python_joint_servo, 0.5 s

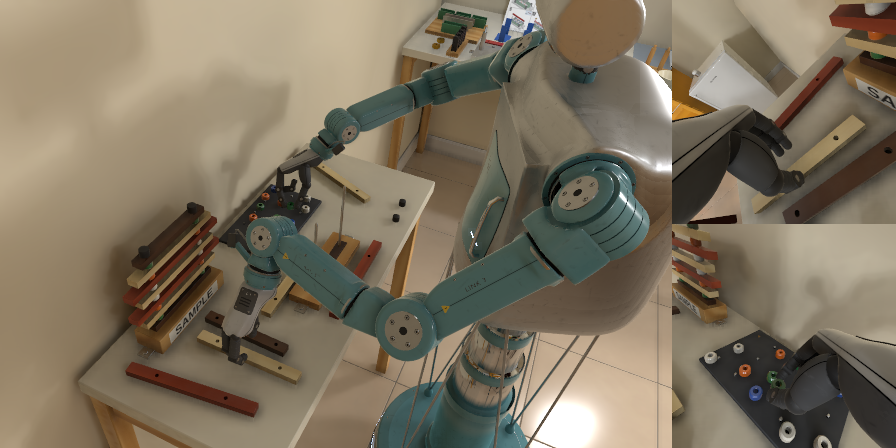R joints 40 49 -59 90 56 -32 46, 519 -206 52, 0 50 -87, 100 1 0, 6, tips 15 32 124, 16 60 125, 7 44 68. L joints 44 12 -40 72 3 -106 99, 533 217 51, -4 -12 -99, -31 -94 12, 33, tips 15 -23 124, 21 -71 125, 4 -71 125. Torso joints 419. Camera 353 841 892, 4 -76 -65, -99 -10 6
right.servo_j([0.704, 0.859, -1.032, 1.577, 0.979, -0.559, 0.803])
right.gripper.move(0.006)
right.move_thumb(0.015, 0.032, 0.124)
right.move_index(0.016, 0.060, 0.125)
right.move_middle(0.007, 0.044, 0.068)
left.servo_j([0.770, 0.208, -0.703, 1.264, 0.058, -1.842, 1.720])
left.gripper.move(0.033)
left.move_thumb(0.015, -0.023, 0.124)
left.move_index(0.021, -0.071, 0.125)
left.move_middle(0.004, -0.071, 0.125)
torso.move(0.419)

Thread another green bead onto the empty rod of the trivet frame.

right.servo_j([0.749, 1.025, -1.000, 1.994, 0.977, -0.745, 0.944])
right.gripper.move(0.000)
right.move_thumb(0.017, 0.045, 0.119)
right.move_index(0.018, 0.047, 0.120)
right.move_middle(0.007, 0.044, 0.064)
left.gripper.move(0.034)
